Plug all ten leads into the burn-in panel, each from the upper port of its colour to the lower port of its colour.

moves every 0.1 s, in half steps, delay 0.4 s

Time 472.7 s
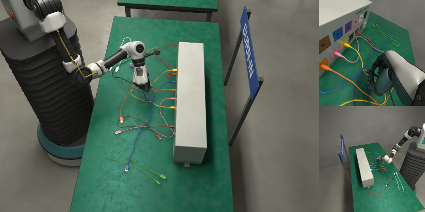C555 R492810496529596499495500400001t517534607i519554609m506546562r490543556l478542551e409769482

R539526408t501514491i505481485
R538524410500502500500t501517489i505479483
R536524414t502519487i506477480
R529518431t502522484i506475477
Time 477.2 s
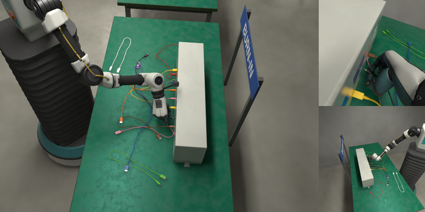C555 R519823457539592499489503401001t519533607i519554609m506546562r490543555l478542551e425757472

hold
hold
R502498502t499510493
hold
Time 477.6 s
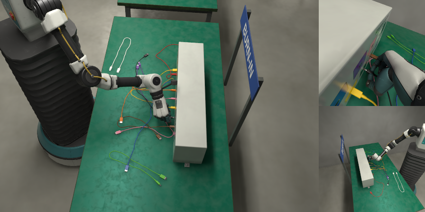C555 R520823457540592499502498400001t519533607i519554609m506546562r490543556l478542551e423757471

R502498502
Rt500512493i504484488l501500500
Rt500515491i504482486
Rt501517489i505480483
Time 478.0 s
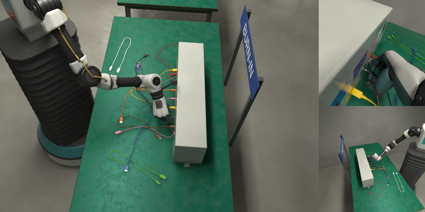C555 R520823457540592499502497400001t518533607i519554609m506546562r490543556l478542551e423757471

Rt502520487i506478481
R501496504t502523483i506475477
R503496504t503525482i507474475
R503496504
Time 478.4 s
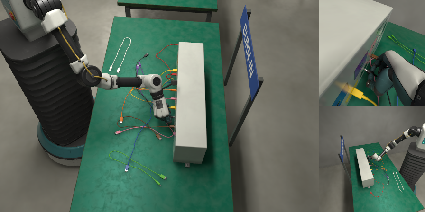C555 R521823457540592499502497400001t518534607i519554609m506546562r490543556l478542551e424757471

hold
R503494504t502524482
hold
hold
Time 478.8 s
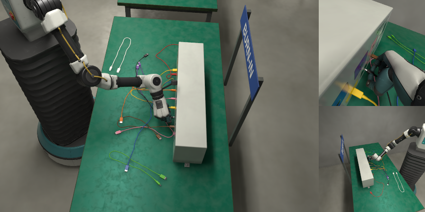C555 R521823457540592499502497400001t518534607i519554609m506546562r490543556l478542551e424757471

hold
R502492502
R502490502
R502488502
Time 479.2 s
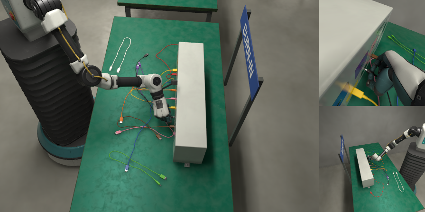C555 R521823457540592499502497400001t518534607i519554609m506546562r490543556l478542551e424757471

hold
hold
R503494504
hold
hold
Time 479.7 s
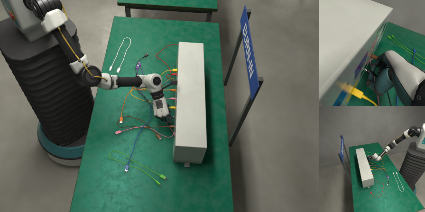C555 R521822457540592499502498400001t518534607i519554609m506546562r490543556l478542551e424757471

R505492503501496504500
R504492501501494508500
R506490501501496508500
R507490503499498508500
R507492503499496508500
R508492503501494508500
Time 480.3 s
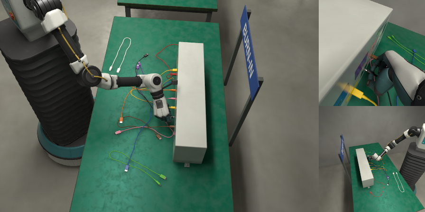C555 R521822457539592499503498400001t518534607i519554609m506546562r490543556l478542551e424757471

R507492503500498502500
R507492505500504498500
R507494505499504496500
hold
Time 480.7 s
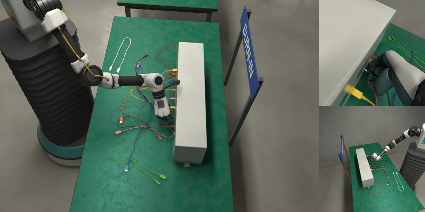C555 R521822457533594500506498400001t518534607i519554609m506546562r490543556l478542551e425756471

hold
R507492505501502504500
R507490507501504508500
R507488509501506510500
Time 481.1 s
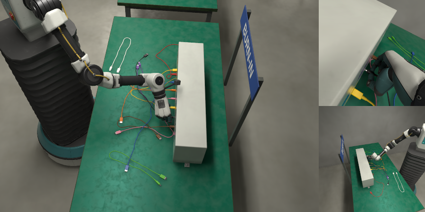C555 R521822457532595500505498400001t517534607i519554609m506546562r490543556l478542551e426756471

R507490509501504508500
R507490507501496506500
R509492505500490502500
R508492503499492496500
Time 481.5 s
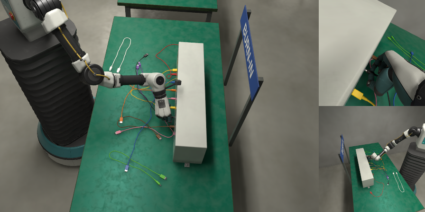C555 R521822457530595500503499400001t517534607i519555609m506546562r490543556l478542551e427756473

R509494505499496490500
R509494507499502492500
R509494507499506496500
R507494507
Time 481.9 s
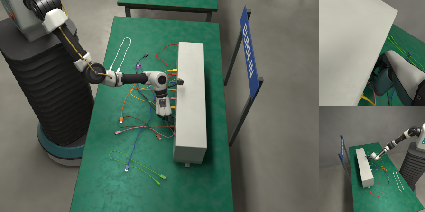C555 R521821457525597500504499400001t518535607i519555609m506546562r490543556l478542551e429755473

hold
hold
hold
hold
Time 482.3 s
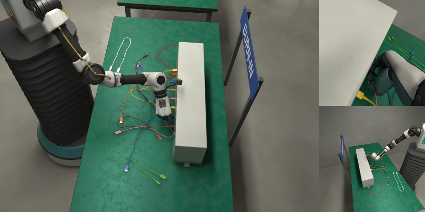C555 R521821457529596500504498400001t517535607i519555609m506546562r490543556l478542551e428756473

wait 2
R507494503500496502500
R508492503501494504500
R510492503500498502500
R511492505500504498500
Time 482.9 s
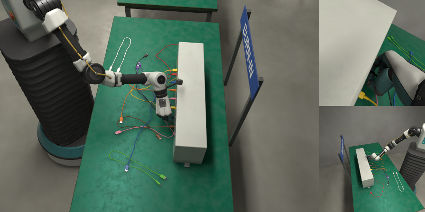C555 R521821457529596499503498400000t517535607i519555609m506546562r490543556l478542551e428756474

R511494507499504494500
R513496504499500492500
R512494502499496494500
R514492502500494500500
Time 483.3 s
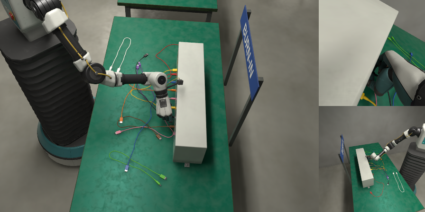C555 R522821457528596500504499400000t517535607i519555609m506546562r490543556l478542551e429755474

R515490504500498502500
R515490506500502502500
R513490508500504500500
hold
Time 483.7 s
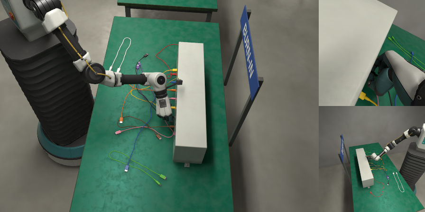C555 R522821457531595499504498400000t516535607i519555609m506546562r490543556l478542551e428756474

hold
hold
hold
hold
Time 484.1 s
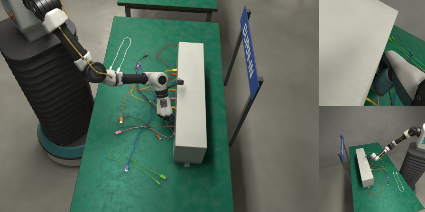C555 R523821457529596499503498400000t515535607i519555609m506546562r490543556l478542551e429756476

hold
hold
hold
hold
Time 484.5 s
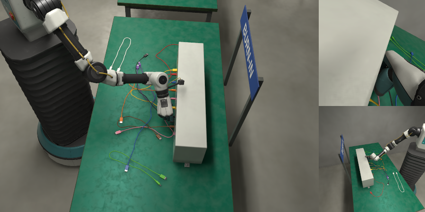C555 R523821457529596499503498400000t515535607i519555609m506546562r490543556l478542551e430756476

R509492505
Rt506523482i507473476
R509490505
hold
R505492503
R498494502
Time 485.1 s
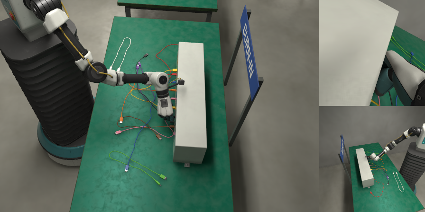C555 R523821457529596499503498400000t515535607i519555609m506546562r490543556l478542551e430756476

R492494501
R488496502
R488496502
R490494501
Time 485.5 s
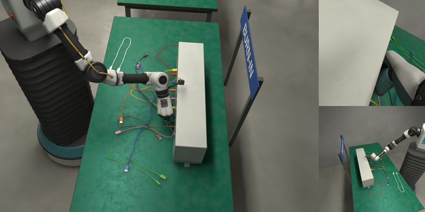C555 R523821457529596499503498400000t516535607i519555609m506546562r490543556l478542551e430756476

hold
hold
hold
hold
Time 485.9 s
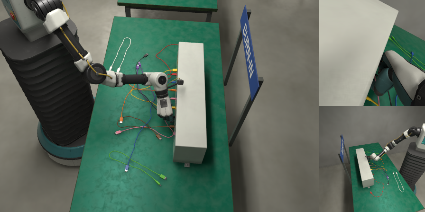C555 R523822457529596499503498400000t518535607i519554609m506546562r490543556l478542551e428756474

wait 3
R494494501500500500500t502517489i505481486
Rt500504498i501495498
Rt500498500i500501500
Rt500496500i500504500
